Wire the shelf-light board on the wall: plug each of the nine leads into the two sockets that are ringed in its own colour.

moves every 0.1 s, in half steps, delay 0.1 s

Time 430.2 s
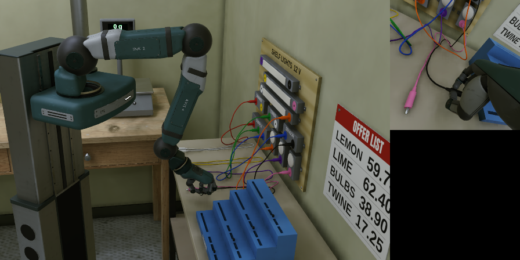C524 R511707575503599515599498487001t518534606i519556608m506545562e501570568

R506526490494494504500t500503499i500496498
R500522489499502502500m500500501
R498516488500504500500
R497510490
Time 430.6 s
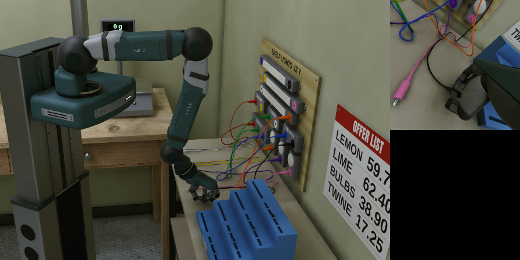C524 R512712573500599510600501491002t518534607i519556608m506545563e501574567

hold
Rt500504498
Rt500505498i501495497
Rt500506497i501494496
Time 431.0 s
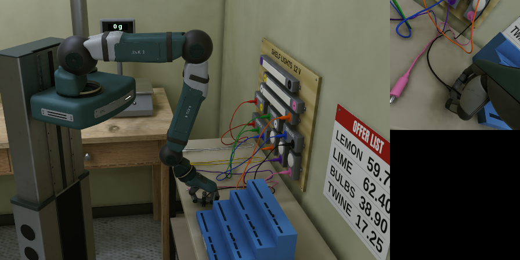C524 R512712572501599510600500491002t518534606i519556608m506545563e501574566

R500500500498496499500t500507497i501493496
R500498500494490500500t501508496i502492496
R502498501487480501500
R502500501480470501500t500506497i501495497m500500499
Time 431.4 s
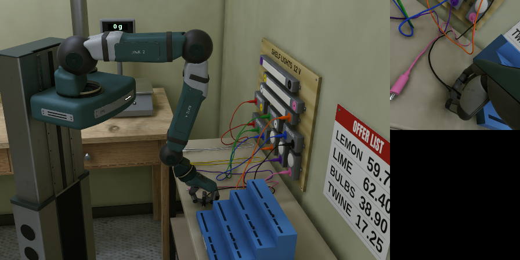C524 R512712572500600505600500497001t518534606i520556608m506545563e501573567

R501500503473462498500t500504499i500497498
R499500502469454496500m501500500
R499500502466452493500i500496498m500500501
R499500502467452491500t500504498
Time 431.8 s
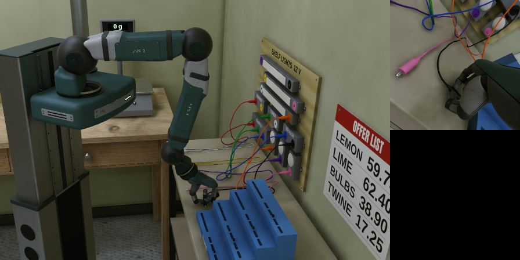C524 R513712571505599485596500528002t518534607i519556608m507545563e501573569

R499502502467452487500
R499502502465454484500
R499502502465456479500
R499502502465458475500t500506497i501495497
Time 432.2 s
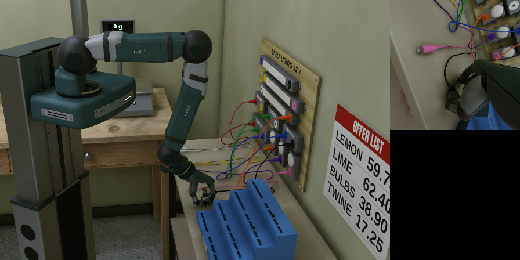C524 R513712571524591466582500558002t518534607i519556607m506545563e501577572

R499504502466462471500t500507497i501494497m500500499
R499504502467466469500t500508496i501493496
R497502501474474472500t500509496
R497502501481482477500t500509495i502492496
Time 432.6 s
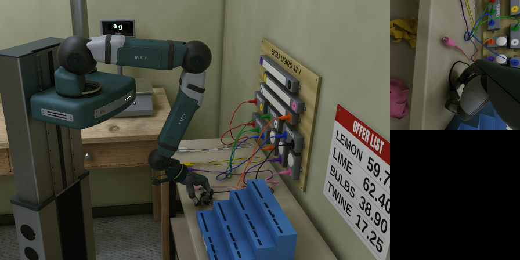C524 R514711571550575456565500576002t518534607i519556607m506545563e501586574

R500502500487488484500
R500502500491492490500
R500502500496496494500
hold
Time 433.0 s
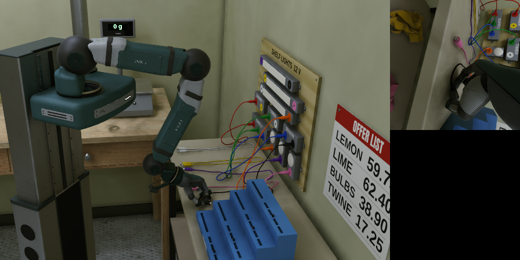C524 R514711571559567455560501580002t518534606i520556608m506545562e501590575

hold
hold
Rt502511495i501489494m500500501
Rt502519489i502483488
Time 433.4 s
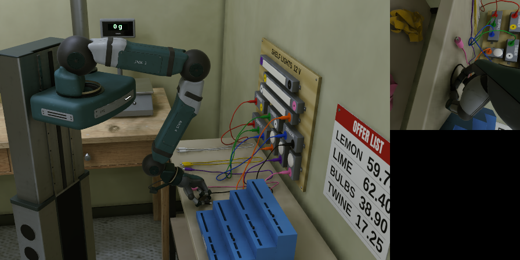C524 R515711571559567455560500580001t518534606i521556608m506545563e501590575

Rt504524484i503479483
hold
Rt506524485i504478483
Rt506523486m500500499
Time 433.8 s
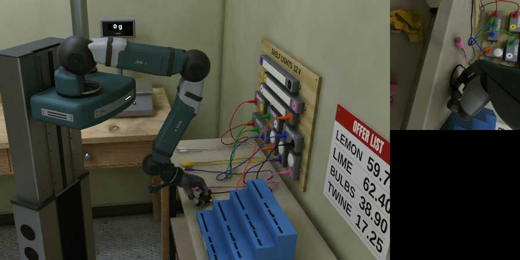C524 R514711571559567455560500580000t516536605i519556607m506545563e500590575

hold
hold
hold
hold
hold
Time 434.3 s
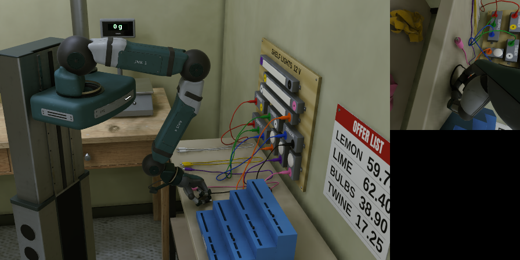C524 R514711571559567455560501580000t516536605i519556608m506545562e500590575

Rt503512494i502488493
Rt501500500i500499500
Rt500498500i499502500
Rt500496500i498504500
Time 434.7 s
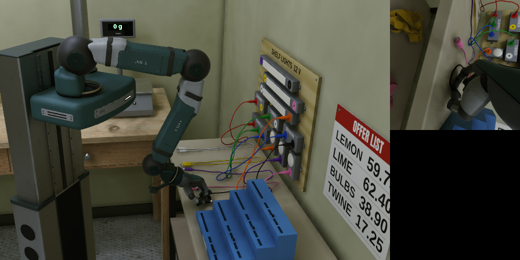C524 R514711571559567455560501580001t516535606i519557608m506545562e500590575

Rt500492501i498509499m500499503
Rt501491502i498509499m500499506
Rt502496501m500500507
Rt502501500i500501500m500500506
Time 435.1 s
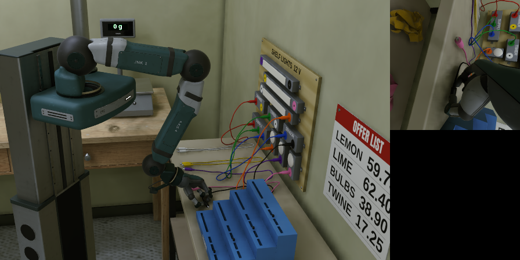C524 R514711571559567455561500580014t516526607i517566607m506544568e500591575

Rm500500505
Rm500499504
Rm500499503
Rm500500502
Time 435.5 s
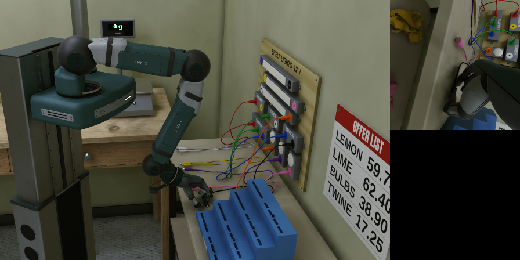C524 R514711571559567455561500580010t518529606i518565608m506543573e500591575

hold
R501498496
R503498493500502500500
R506498490500504500500
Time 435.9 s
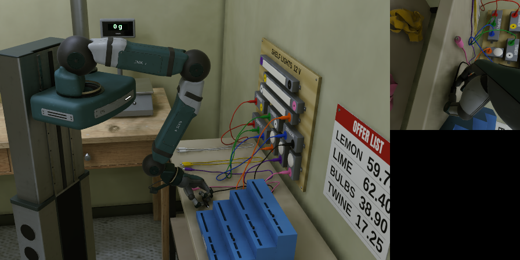C524 R515711570559567454561500579010t517529606i518565608m506544574e501590574

R506496490
R505496493500502500500
R501498496
hold
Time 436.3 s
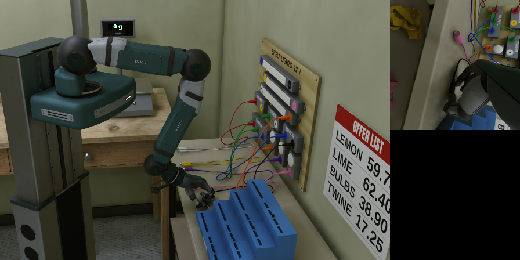C524 R516711569558567454562500578010t517529606i518565608m506544574e501589573

hold
Rt500504500i500495500
hold
Rt500504500
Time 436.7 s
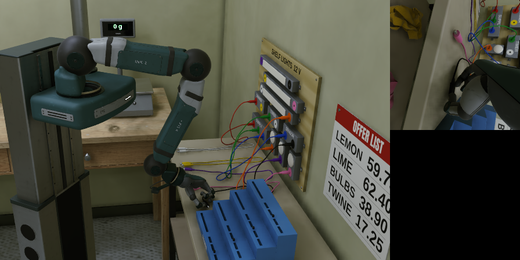C524 R516711569558567453562500578006t517532606i518562608m506544574e501589573

Ri501495500
Rt500502500i501495500
Rt500501500i501495500
Rt500500499i500499499
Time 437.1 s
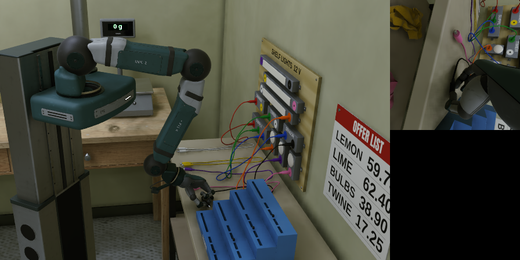C524 R516710569558567453562500578002t517534607i519558608m506544574e501589573

Rt501502498i500499498m500500497
Ri500499498
Rt501505498i501496499m500500497
Rt500504499m500500497
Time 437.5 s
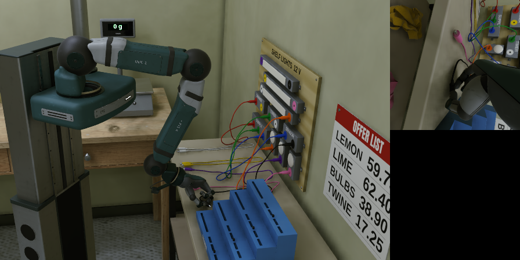C524 R516711569558567453562500578001t518535605i519557607m506544571e501589573

Rt500503500i500497500m500500497
Rt500503499i500497499m500500497
Rt501504498i500496498m500500497
Rt501506497i501495497m500500497
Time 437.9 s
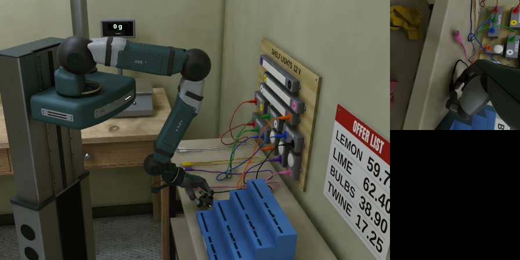C524 R516710569558567454562500578000t517535606i519557608m506544568e501589573

Rm500500497
Ri501494497m500500497
hold
Rm500501498
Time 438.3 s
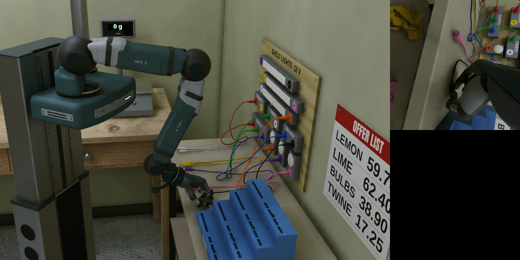C524 R516710569558567453562500578001t517535606i519556607m506545563e501589573

hold
Rt501508496i501493496
Rt502511495i502490495
Rt502512494i502489494
hold
Rt502514492i503487492
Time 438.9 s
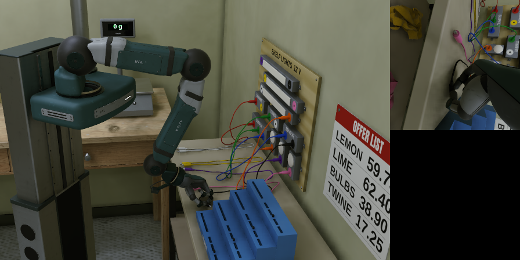C524 R516710569558567453562500578001t517535606i519556608m506545563e501589573

Rt502512494i502489494
Rt503514492i503487492
R500498500t502513493i502488493
R500476500t503516491i503486491
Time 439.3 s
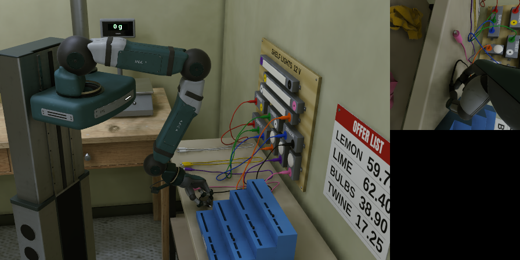C524 R516710569558567453562500578001t518535606i520556608m506545563e501589573

R502450501t502515491m500500499
R512426507495496502500t502513493i498488492
R521412517490490504500t503512493i501489493
R536404529484482509500t503513492i501488492
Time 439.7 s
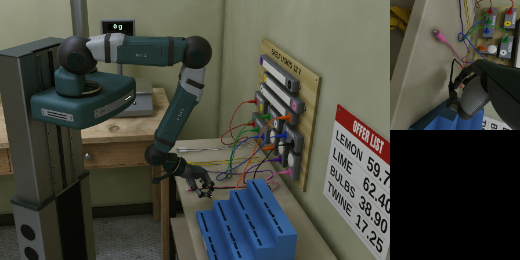C524 R518697571558567453560504580000t517535607i524556608m506545562e501574574

R547400538479476509500t502512493i497489492
R554398543477474510500t503513492i496487491
R553398545477472510500t503515491i502486491
R553398545477472510500t503518489i503484489m500500501
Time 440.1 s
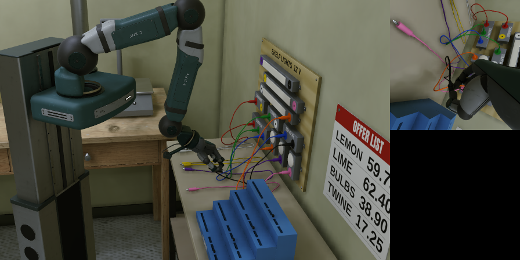C524 R528676579562563454543521588000t518535606i520556608m506545562e492546579

R555398546477472510500t503520487i503482487
R555398546477472510500t504522485i505480485
R553398545477474510500t504524483i505479483
R553398545479474509500
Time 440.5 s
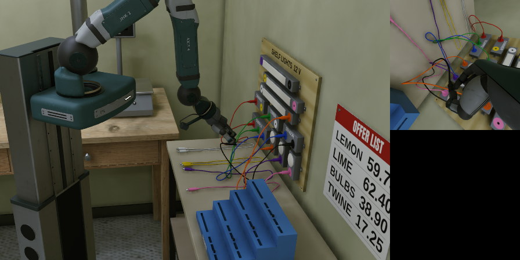C524 R539655589567560456524539589000t518535607i519556608m506545563e478524580

R553400545479474509500i505478483
R553400545479472509500t504525482
R553400545479472509500
R553400545479472509500
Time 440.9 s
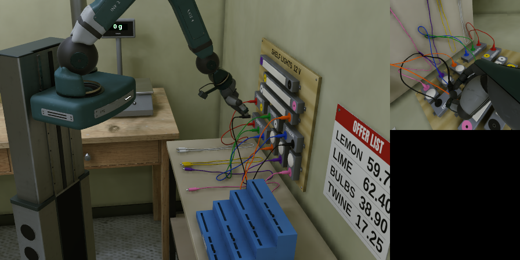C524 R550634598572557461504553585000t518536607i519556608m506545563e466514579

R556402544481474510500
R560418539484478509500
R564442534487484506500
R568474525492490503500
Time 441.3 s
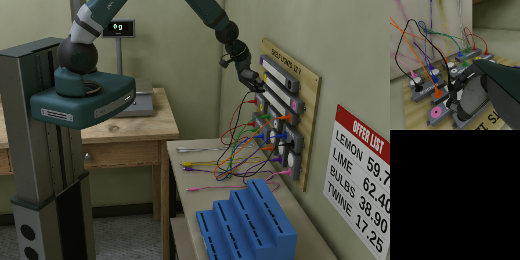C524 R563617607575557466488562577000t518536607i519556608m506545563e464513580

R565498515
R553508508
R535506505501502498500
R516502502t504523483i505479484m500500499
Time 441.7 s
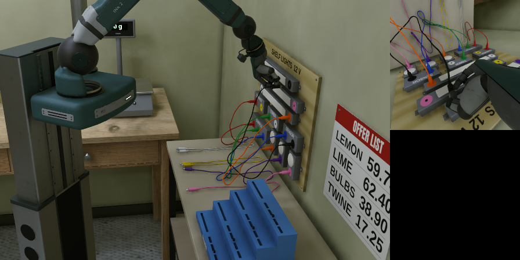C524 R574617609575557466486564576000t518536607i519556608m506545563e471519582

Rt504520486i504482487
Rt503516490i503485491m500501498
Rt503512492i502489493
hold
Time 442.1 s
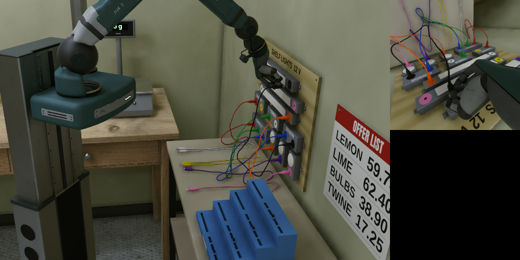C524 R574617609575557466487563576000t518536607i519556609m506546561e471519582

Rm500500501
Ri499487491
hold
hold
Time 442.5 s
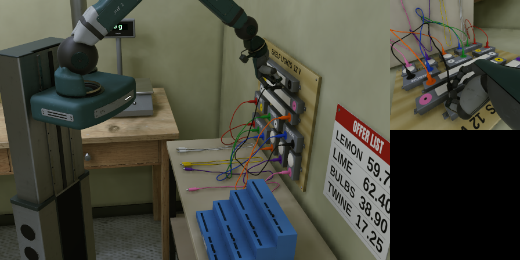C524 R574617609575557466487563576000t519536606i521557609m506546562e471519582

R475496497500498500500
R450494491t502511494i500488492
R429502484503502499500t502510495
R422522479507508499500t502512494i499486491
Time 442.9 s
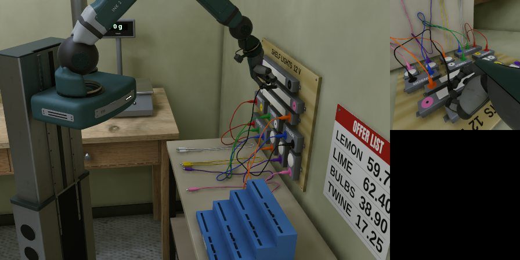C524 R566617608575556466487563577001t518535607i526556609m506546562e466514581

R436556476512516496500t504515492i496485488
R455586473517522494500t504517490i496483487
R466604471520526493500t505518489
R471606471521526491500t504520487
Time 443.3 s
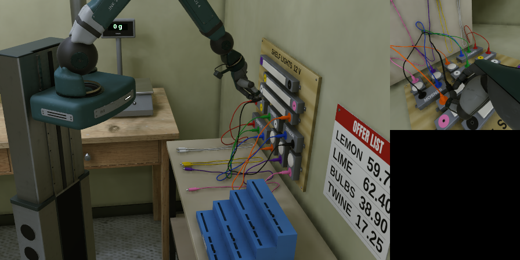C524 R555632602572558462501554584001t519535607i519555608m506546562e467515581

R471606471523526490500t504521487i504482487
R471606471523526490500t501516490i503486491
R471608471523526490500t500516490
R477586476520520493500
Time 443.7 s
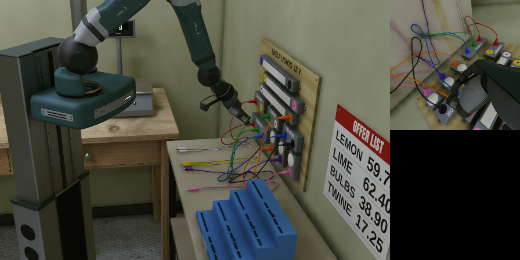C524 R549654596569560459520539590000t520540605i520550606m506546562e479527582

R487544488t501517489i504485490
R496510499503502499500
Rt501518488
R500500500t500516490i503486491m500500499
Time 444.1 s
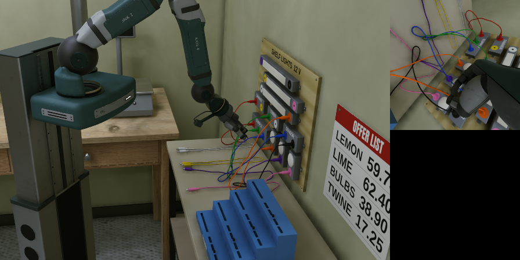C524 R547660594568560458525534590000t520541605i519550606m506546562e483531583

Rt500511493i502490494m500501497
Rt500508494i502493495m500500498
Rt499499499i500503499m500498503
Rt497486500i498517501m500496508
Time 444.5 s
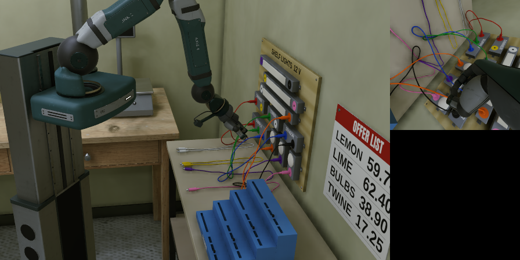C524 R548660594568560458525535590000t519540605i519551606m507545561e483531583

Rt497480502i497523502m500498509
Rt498484500m500500507
Rt499490500m500500506
Rt500497500i500502500m500500505
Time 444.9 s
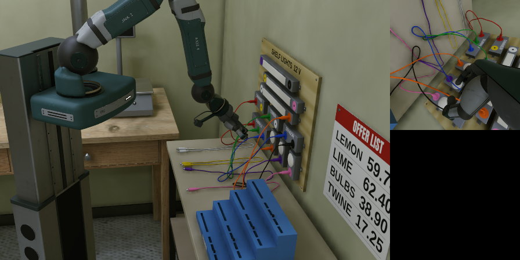C524 R548660594568560458525535590021t517522606i517573608m507543571e483531583

hold
hold
Ri500499499
hold
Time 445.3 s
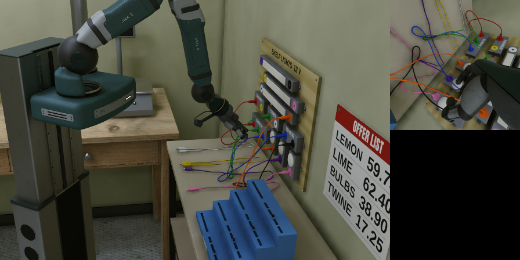C524 R548660594568560458525535590022t517521607i517573608m507543574e483531583

Rt500501500
Ri500499500
hold
hold
R479506498
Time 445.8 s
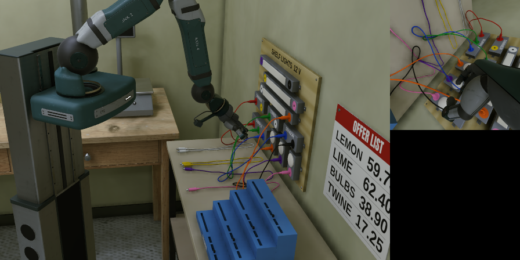C524 R548660594568560458525535590020t517522607i517571608m507543574e483531583

R457512495498496499500
R436518494497494501500
R424522491496494500500
R420524489496492500500
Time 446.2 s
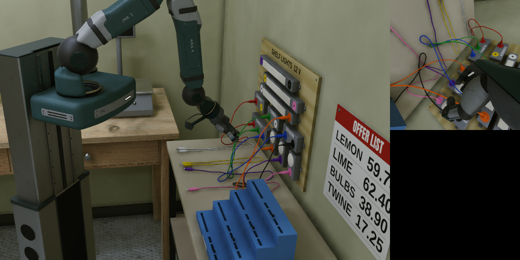C524 R536663593569560459522536591020t517522607i517571608m507543574e482532584

R419524491496492500500
R419524491496492500500
R418524491496492500500
R422522490496492500500
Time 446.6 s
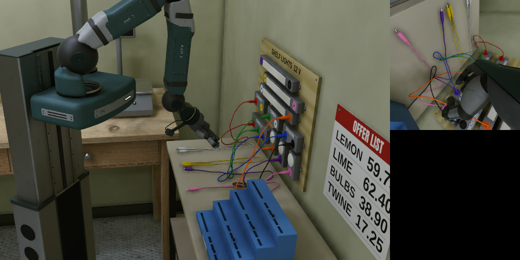C524 R519668591571559462516539591020t517522607i517571608m507543574e484535587

R430520491497492501500
R448516494498494499500
R469510496
R486504498500498500500
